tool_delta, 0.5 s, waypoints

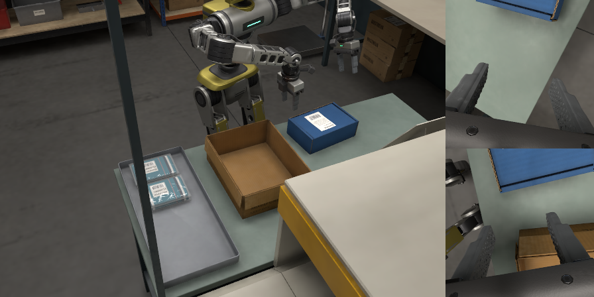R 265 1009 1422, 9 99 5, 49 0 -87, 60. L 533 978 1620, 18 93 -33, -45 38 81, 70. Base. Camera 1200, 0 66 75, 100 0 0

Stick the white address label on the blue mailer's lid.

done
